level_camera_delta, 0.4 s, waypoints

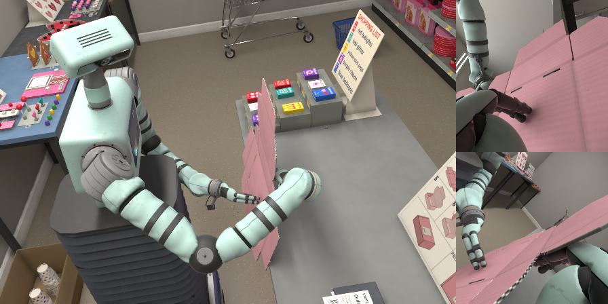R 49 872 864, -5 97 24, -23 -24 94, 81, tips 13 -11 103, 18 89 104, 4 90 105. L -42 1018 990, 94 32 6, -24 54 81, 81, tips 15 9 103, 18 -89 104, 3 -88 105. Base. Camera 1832, -8 63 77, 99 12 0

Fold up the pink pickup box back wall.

R519508502495499499500t500500500i500500500m500500500 L510500502496499528500t500498500i500500500m498498501 B500500500
